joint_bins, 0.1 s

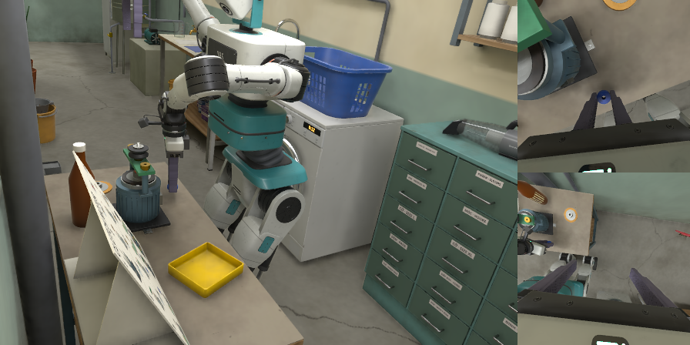R joints -17 131 53 102 136 -106 44, 340 -278 1206, 0 0 -100, 0 -100 0, 128. L joints 100 24 -120 124 83 -63 84, 314 84 813, -1 0 -100, -25 -97 0, 30. Torso joints 344. Base. Camera 699 1192 1432, -47 -77 -43, -87 48 11

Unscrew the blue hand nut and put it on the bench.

128 128 128 128 128 128 128 255 126 126 124 126 125 131 129 0 128 128 128 128
